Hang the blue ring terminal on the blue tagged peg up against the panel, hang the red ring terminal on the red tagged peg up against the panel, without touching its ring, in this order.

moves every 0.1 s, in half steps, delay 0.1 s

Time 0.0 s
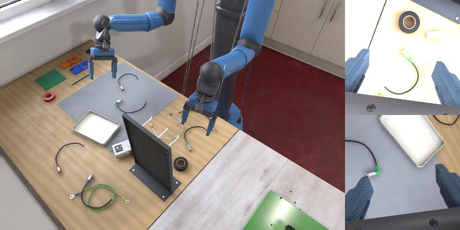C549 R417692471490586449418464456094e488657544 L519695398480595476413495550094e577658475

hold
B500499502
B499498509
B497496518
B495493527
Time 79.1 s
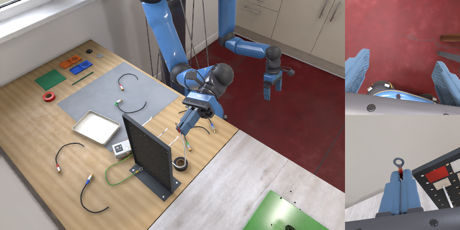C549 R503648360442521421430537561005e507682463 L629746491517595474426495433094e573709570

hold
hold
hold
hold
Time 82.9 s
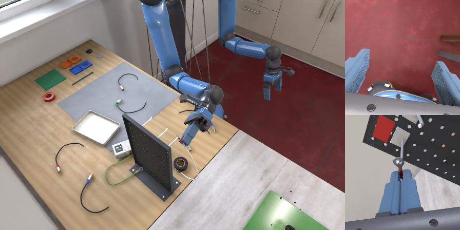C549 R505677368450508414451579536005e497699484 L629746491517595474426495433094e573709570

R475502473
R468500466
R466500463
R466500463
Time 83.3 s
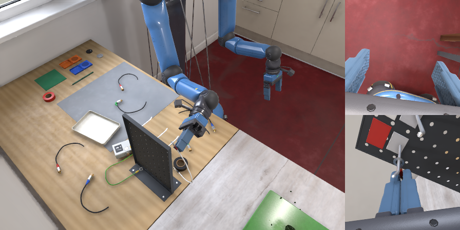C549 R499678362450508414451579536005e495698480 L629746491517595474426495433094e573709570

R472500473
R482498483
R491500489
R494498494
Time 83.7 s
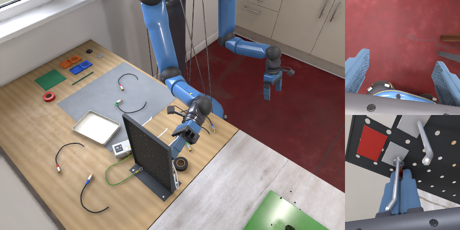C549 R494678356450508414450579536005e494697477 L629746491517595474426495433094e573709570

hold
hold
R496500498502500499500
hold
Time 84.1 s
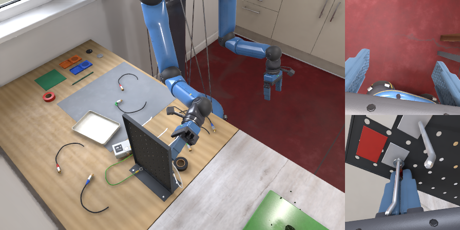C549 R494678356450508414450579536005e494696477 L629746491517595474426495433094e573709570

hold
hold
hold
R498500501500500500500
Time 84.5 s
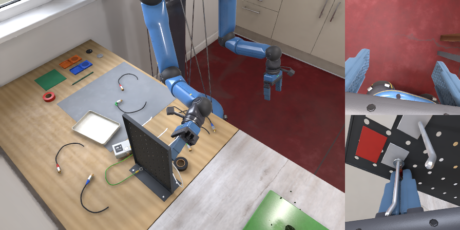C549 R494678356449508414451579537005e494696477 L629746491517595474426495433094e573709570

hold
hold
hold
hold
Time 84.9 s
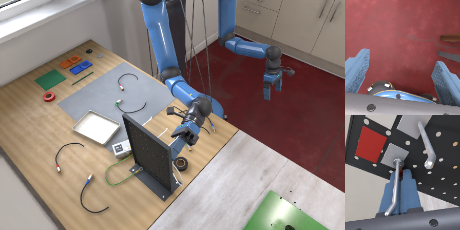C549 R494678356449508414451579537005e494696477 L629746491517595474426495433094e573709570

hold
hold
hold
hold
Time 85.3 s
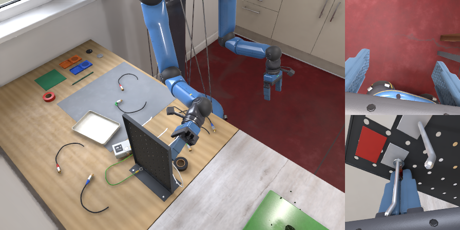C549 R494678356449508414451579537005e494696477 L629746491517595474426495433094e573709570

R500498500500500500511
hold
hold
hold
